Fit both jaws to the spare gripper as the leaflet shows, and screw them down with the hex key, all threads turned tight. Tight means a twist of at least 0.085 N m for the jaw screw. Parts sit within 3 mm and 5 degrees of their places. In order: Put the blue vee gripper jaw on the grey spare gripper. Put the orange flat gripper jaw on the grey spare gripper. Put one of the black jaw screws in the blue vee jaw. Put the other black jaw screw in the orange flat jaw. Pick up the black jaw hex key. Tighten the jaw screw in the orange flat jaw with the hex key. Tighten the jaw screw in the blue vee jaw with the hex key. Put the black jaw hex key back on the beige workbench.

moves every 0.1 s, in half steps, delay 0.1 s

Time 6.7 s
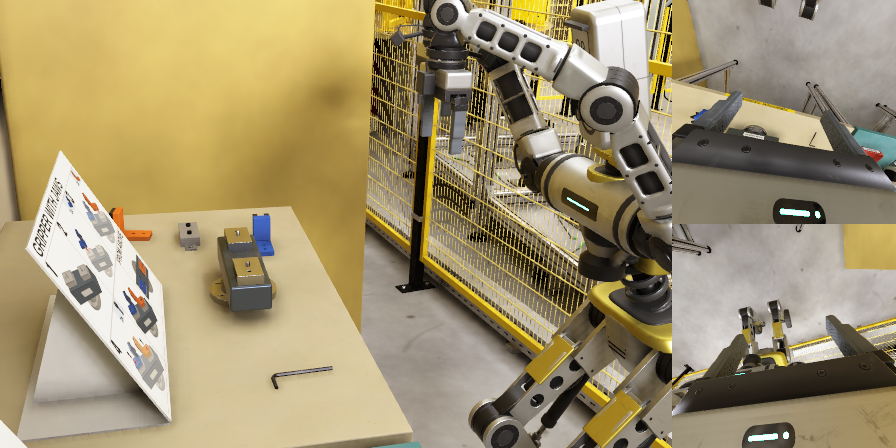C521 R553585640500600500471500596110e593560691 L547584567500600500529500404110e611559550

hold
R500496500 L500496500
R500486500e500484500 L500484500e500484500
R500470500e500468502 L500470500e502468498
R500458500e500458500 L500458500e500458500
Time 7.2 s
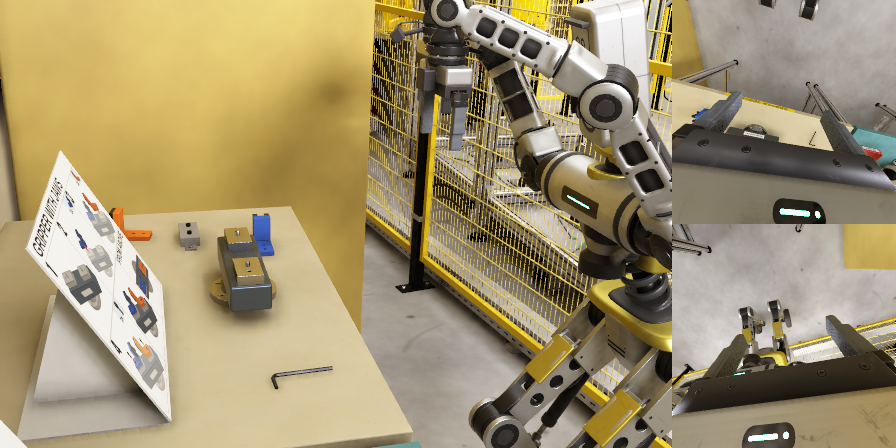C521 R553583640500600500471500596110e593559691 L547583567500600500529500404110e610558550

R500450500e500456496 L500450500e496462504
R500450500e500456496 L500450500e494462504
R500454500e500458498 L500454500e496462504
R500458500e500460500 L500460500e500460502
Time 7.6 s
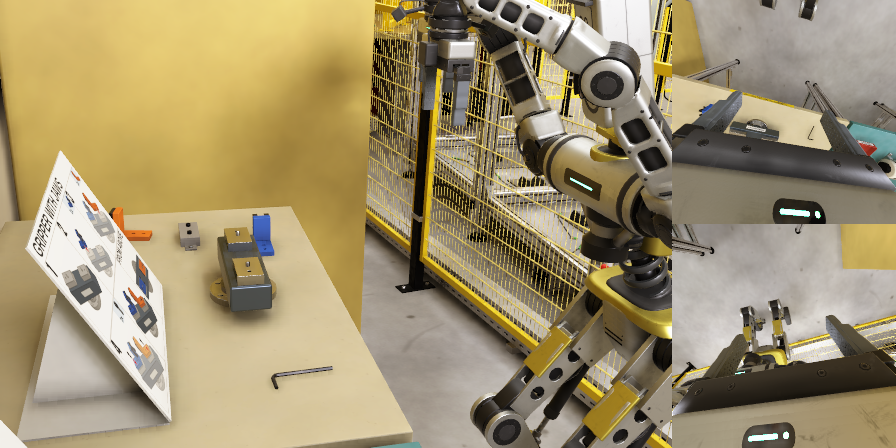C521 R553571640500600500471500596110e593550690 L547571567500600500529500404110e610550550

R500462500e500460500 L500462500e500460500
R500464500e500460502 L500462500e502460498
R500462500e500460502 L500462500e500458498
R500458500e500460500 L500460500e500458500
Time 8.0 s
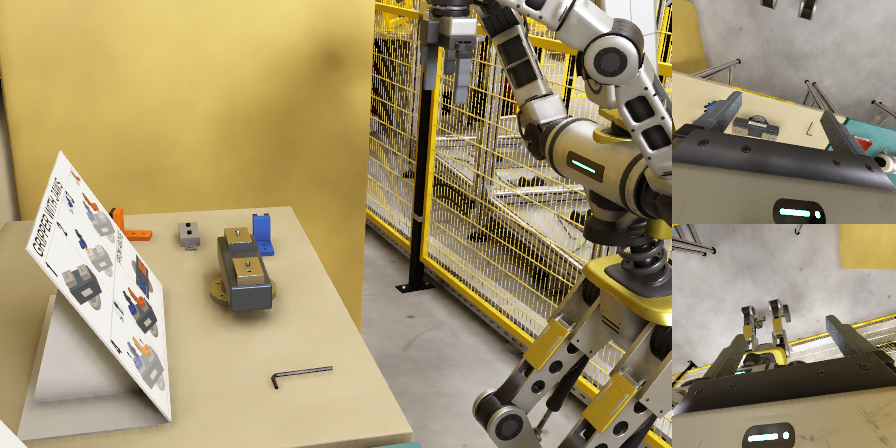C521 R553563640500600500471500596110e593541690 L547562567500600500529500404110e610541551

R500460500e500460500 L500460500e500460500
R500468500e500462504 L500466500e504458498
R500482500e500472506 L500480500e506462494
hold
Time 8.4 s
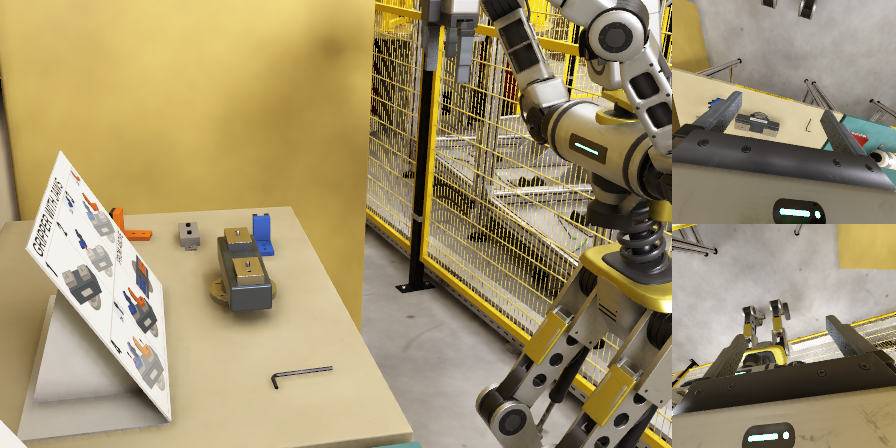C521 R553555640500600500471500596110e593532691 L547554567500600500529500404110e610532550

hold
hold
hold
hold
hold
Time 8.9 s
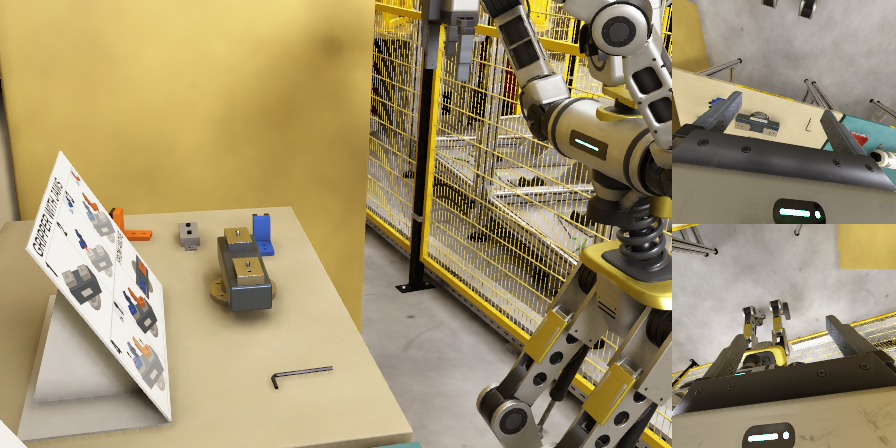C521 R553555640500600500471500596110e593530691 L547554567500600500529500404110e611529550

R500498504500502500500
R499498512500508502500
R499500522498514502500
R498500532496520502500
R498498540496524504500e523506525
